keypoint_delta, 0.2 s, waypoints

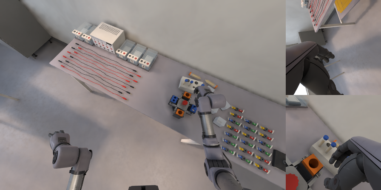R 379 742 285, -1 100 0, 17 0 99, 33, tips 15 23 124, 23 71 125, 5 71 125, -11 40 66, -27 38 59. L -449 655 -41, -68 63 -36, 24 -27 -93, 96, tips 15 12 123, 26 -105 124, 5 -106 125, -16 -106 122, -40 -102 103. Base. Camera 916, 0 93 36, 100 0 0

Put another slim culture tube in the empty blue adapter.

R505502568504500495501500505t500499500i500501500m500501500r500500499l500500500 L500500500500500500500500500 B500500500
